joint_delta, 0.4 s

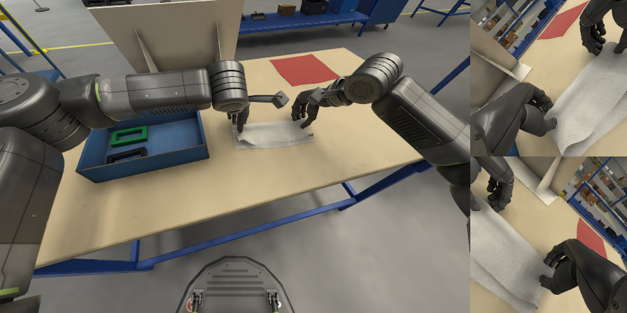R joints 86 50 -58 103 64 -75 27, 608 -216 17, 2 1 -100, 94 34 2, 25, tips 15 27 124, 21 67 125, 4 67 125, -13 66 122, -28 69 110. L joints 112 18 -92 97 59 -77 73, 588 -21 17, 2 0 -100, -98 17 -2, 19, tips 15 -30 124, 21 -64 126, 4 -64 126, -12 -64 122, -27 -67 110. Torso joints 118. Base. Head 0 39. Camera 214 -1 374, 58 0 -82, 0 -100 0

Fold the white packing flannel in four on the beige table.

R500496499492498502496487t500505500i500491500m500493500r500490500l500490500 L498499500492500504494482t500492500i500511500m500510500r500508500l500509500 B500500500
